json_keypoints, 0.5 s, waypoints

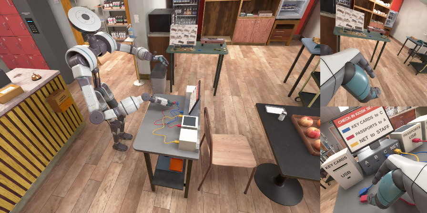R 748 -96 59, 48 67 -56, 82 -58 1, 17, tips 21 32 153, 23 84 155, 9 54 93. L 615 420 195, 74 -6 -67, -9 -100 0, 17, tips 21 -32 153, 23 -84 155, 9 -54 92. Base. Camera 970 -1266 1023, -21 73 -65, 97 22 -6
{"right": {"points": [690.3, -176.7, 126.8, 732.8, -85.2, 59.3, 762.9, -106.4, 59.5], "thumb": [20.7, 32.1, 153.0], "index": [22.6, 84.3, 154.9], "middle": [8.7, 54.3, 92.5]}, "left": {"points": [526.5, 427.9, 274.8, 613.7, 402.2, 194.5, 616.9, 438.6, 194.6], "thumb": [21.4, -31.9, 152.8], "index": [22.6, -83.9, 155.2], "middle": [8.9, -53.8, 92.2]}, "base": [0.0, 0.0, 0.000]}

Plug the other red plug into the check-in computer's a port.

{"right": {"points": [695.2, -167.9, 112.3, 721.8, -70.3, 45.1, 755.2, -86.2, 45.4], "thumb": [20.9, 32.2, 153.0], "index": [22.6, 83.6, 154.9], "middle": [8.7, 54.1, 92.5]}, "left": {"points": [526.6, 427.9, 275.4, 613.9, 402.4, 195.1, 617.0, 438.5, 195.2], "thumb": [21.5, -31.7, 152.9], "index": [22.5, -83.8, 155.1]}, "base": [0.0, 0.2, 0.000]}
